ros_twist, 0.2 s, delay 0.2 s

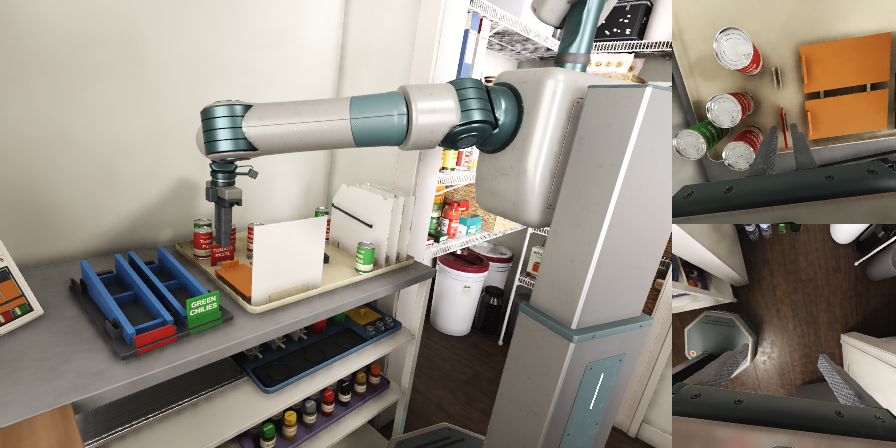R 278 -497 143, 0 0 -100, 0 -100 0, 128. L 525 617 75, 0 0 -100, -95 -32 0, 24. Base. Camera -527 752 467, 87 -40 -29, -39 -92 10

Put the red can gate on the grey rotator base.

right_twist: {linear: {x: 0.000, y: 0.000, z: 0.000}, angular: {x: 0.00, y: 0.00, z: 0.00}}
right_gripper: {position: 0.128}
left_twist: {linear: {x: -0.003, y: -0.002, z: -0.013}, angular: {x: 0.00, y: 0.00, z: 0.00}}
left_gripper: {position: 0.024}
cmd_vel: {linear: {x: 0.000, y: 0.000}, angular: {z: 0.00}}
